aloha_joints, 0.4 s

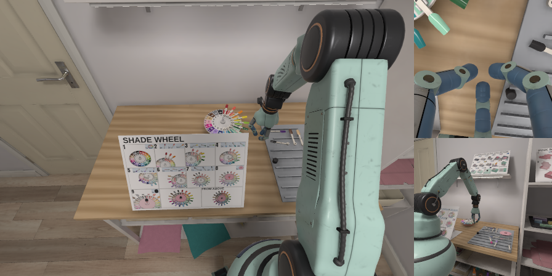R joints 24 37 100 7 38 100, 472 -206 98, 3 3 -100, -64 -77 -4, 16, tips 0 -16 146, 14 8 147, -14 8 147. Torso joints 314. Base. Camera 41 185 741, 59 -20 -78, -33 -95 0
[0.423, 0.651, 1.749, 0.117, 0.658, 1.749, 0.11, 0.000, -0.016, 0.146, 0.014, 0.008, 0.147, -0.014, 0.008, 0.147, 0.314, 0.000, 0.000, 0.000]

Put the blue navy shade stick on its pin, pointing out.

[0.624, 0.629, 1.817, 0.126, 0.618, 1.905, 0.11, 0.000, -0.016, 0.146, 0.014, 0.008, 0.147, -0.014, 0.008, 0.147, 0.314, 0.000, 0.000, 0.000]
